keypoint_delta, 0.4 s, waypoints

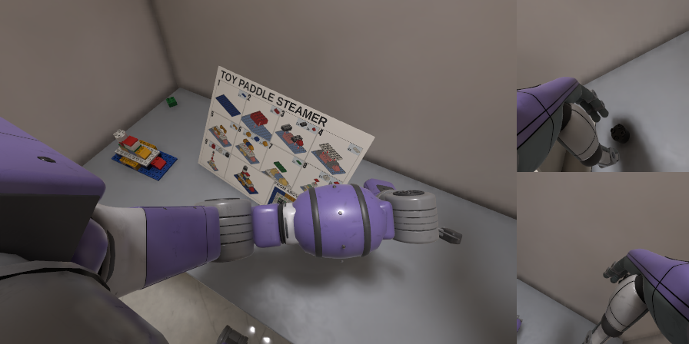R 381 15 204, 0 100 0, 50 0 87, 96, tips 15 -12 123, 21 106 124, 4 106 125, -13 107 122. L 272 532 254, -1 100 1, -26 1 -97, 49, tips 15 -15 124, 23 -79 126, 7 -79 125, -10 -40 66. Base. Head 30 55. Camera 614, 0 82 57, 100 0 0

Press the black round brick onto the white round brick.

R500501500500499500500499500t500500500 L506526523504499493503500502t500500500i500499500m500500500r500500499 B500500500
